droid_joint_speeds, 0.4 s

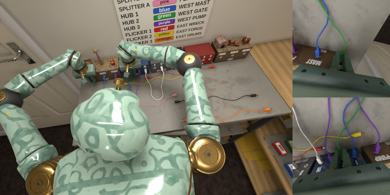R joints 123 11 -101 75 -113 97 -147, 641 -34 54, 16 0 -99, 0 100 0, 11. L joints 132 36 -114 88 -104 88 -157, 644 212 54, 16 0 -99, 0 100 0, 11. Torso joints 133. Base. Camera 84 -102 692, 51 2 -86, -13 -99 -9

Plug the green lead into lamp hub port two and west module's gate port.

[-0.01, -0.02, -0.01, -0.06, 0.01, -0.01, -0.03, 1.00, -0.01, -0.02, 0.00, -0.04, 0.01, 0.00, -0.02, 1.00, 0.000, 0.000, 0.000, 0.000]
